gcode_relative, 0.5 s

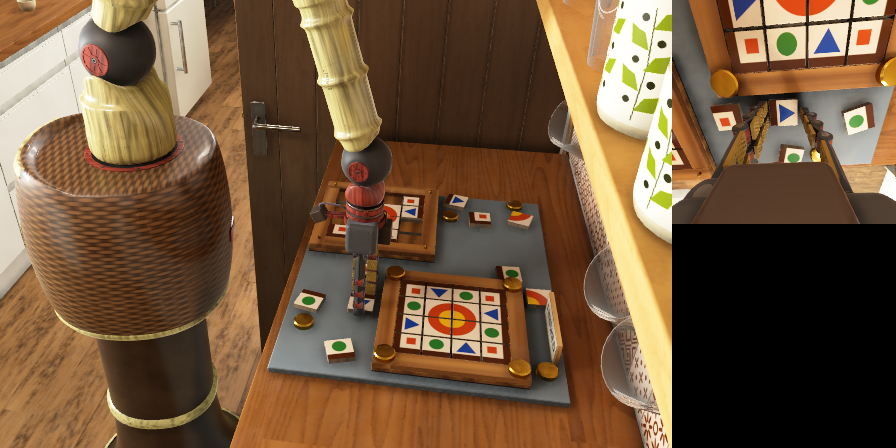R 456 -188 39, -1 0 -100, -20 -98 0, 52. Base. Camera 385 -1160 843, 2 83 -55, 100 -2 0

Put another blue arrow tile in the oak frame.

G91 G1 X0.0 Y0.0 Z0.0 A0.0 B0.0 C0.0 S36.9
